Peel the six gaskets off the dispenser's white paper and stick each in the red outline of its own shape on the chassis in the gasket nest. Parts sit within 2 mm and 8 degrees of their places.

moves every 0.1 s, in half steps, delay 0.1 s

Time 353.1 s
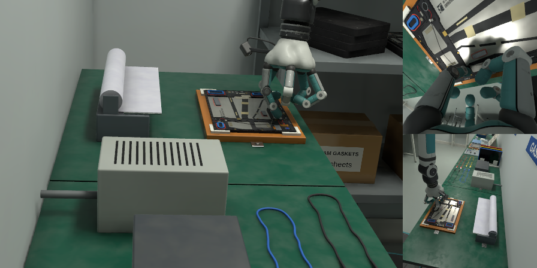C522 R548614573492597475597513520026t500492645i526492608m516522608r485522608l474492608e558452591

R501500504485490499500
R501500504485490499500
R501498504488492498500
R503498505490492499500
R503500505490492499500
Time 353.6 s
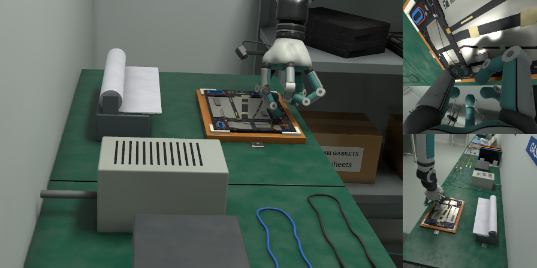C522 R548614573496593463595515527026t500492645i526492608m516522608r485522608l474492608e555454598

R503500505492494499500
R501498503494496500500
hold
hold
hold
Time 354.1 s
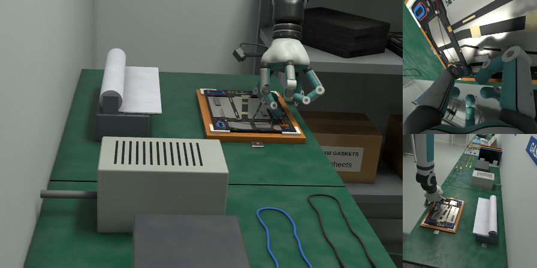C522 R548615573499590457594516530026t500492645i526492608m516522608r485522608l474492608e554456601

hold
hold
hold
hold
hold
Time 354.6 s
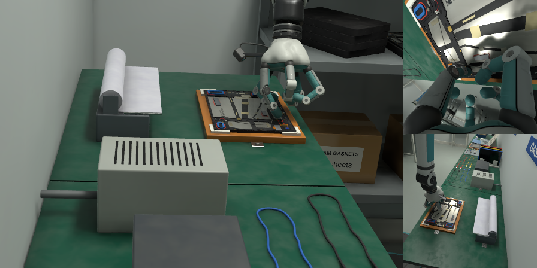C522 R548615573498590457594516530026t500492645i526492608m516522608r485522608l474492608e554456601

Rl507502502
Rl506502503
Rl494498507
Rl490497508
Rl490497508
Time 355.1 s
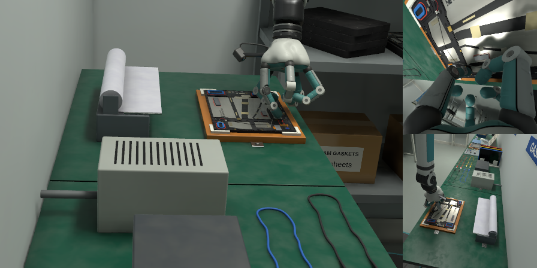C522 R548615573498590457594516530026t500492645i526492608m516522608r485522608l478493612e554456601

Rl493497506
Rl495498506
Rl496498505
Rl496499505
Rl497499505
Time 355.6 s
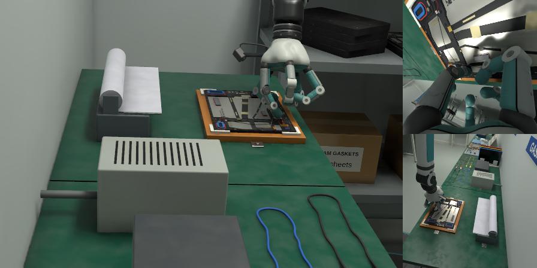C522 R548615573498590457594516530026t500492645i526492608m516522608r485522608l466489623e554456601

Rl497499505
Rl497499505
Rl496499504
Rl496499504
Rl496499504
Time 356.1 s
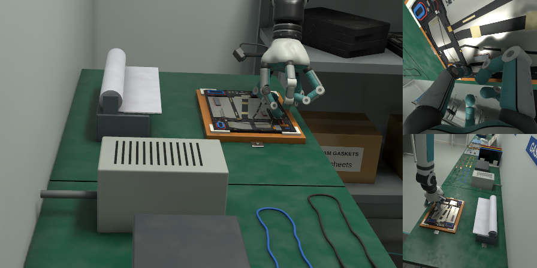C522 R548615573498590457594516530026t500492645i526492608m516522608r485522608l461487630e554456601

Rl496499504
Rl496498504
Rl496498504
Rl495498504
Rl495499503
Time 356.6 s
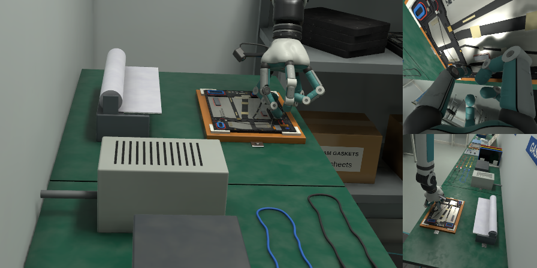C522 R548615573498590457594516530026t500492645i526492608m516522608r485522608l455485636e554456601

Rl495499503
Rl495499503
Rl495498503
Rl495498503
Rl495498502
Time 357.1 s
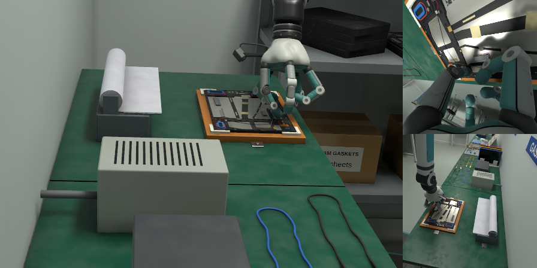C522 R548615573498590457594516530026t500492645i526492608m516522608r485522608l447483641e554456601

Rl495498502
Rl494498502
Rl495498502
Rl494498502
Rl494498501
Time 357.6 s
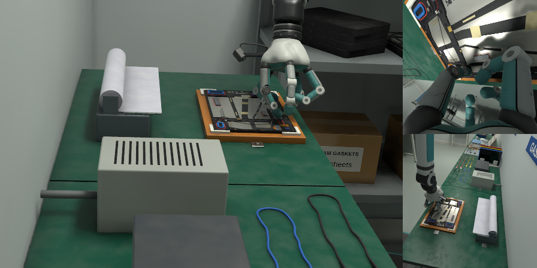C522 R548615573498590457594516530026t500492645i526492608m516522608r485522608l439480644e554456601

Rl494498501
Rl494498501
Rl512504501
Rl517506501
Rl513504502
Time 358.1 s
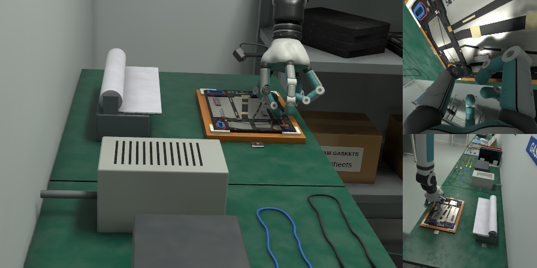C522 R548615573498590457594516530026t500492645i526492608m516522608r485522608l432478646e554456601

Rl510503503
Rl509503502
Rl511504501
Rl512504500
Rl512504500
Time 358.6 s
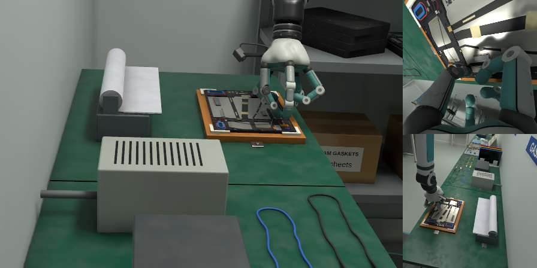C522 R548615573498590457594516530026t500492645i526492608m516522608r485522608l452484649e554456601

Rl512504500
Rl512504499
Rl513504498
Rl513504498
hold
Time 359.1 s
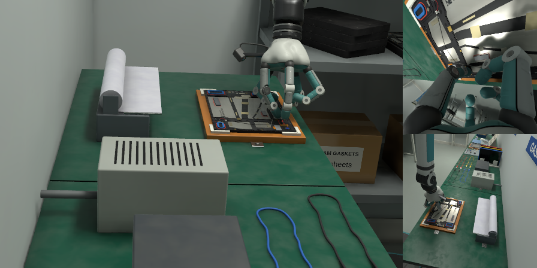C522 R548615573498590457594516530026t500492645i526492608m516522608r485522608l469490649e554456601

Rl506502499
hold
hold
hold
hold
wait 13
